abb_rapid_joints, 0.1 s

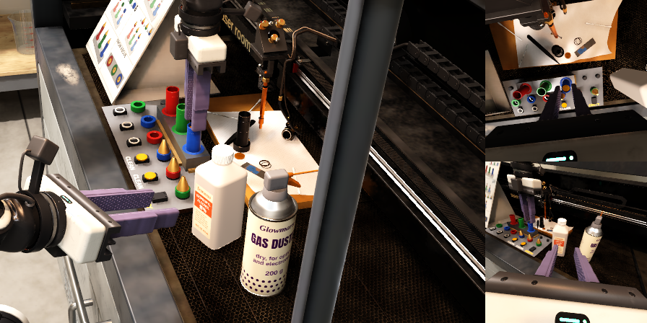R joints 87 66 -104 136 15 -27 -110, 472 -70 141, 64 67 -37, 72 -69 0, 41. L joints 102 44 -97 92 -82 91 -110, 501 235 100, 0 0 -100, 39 -92 0, 27. Torso joints 283. Base. Camera 559 -793 726, 2 82 -57, 100 3 8
T_ROB_R: MoveAbsJ [87.4,65.8,-104.1,136.1,14.9,-26.8,-110.4], vmax, fine, tool0;
T_ROB_R: g_MoveTo 41.3;
T_ROB_L: MoveAbsJ [101.6,43.8,-97.3,91.6,-81.7,90.5,-109.9], vmax, fine, tool0;
T_ROB_L: g_MoveTo 27.5;
Set_torso [283.5];
Set_base [0.0,0.0,0.0];

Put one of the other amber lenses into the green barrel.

T_ROB_L: MoveAbsJ [102.5,43.6,-96.7,93.1,-81.0,91.4,-108.2], vmax, fine, tool0;
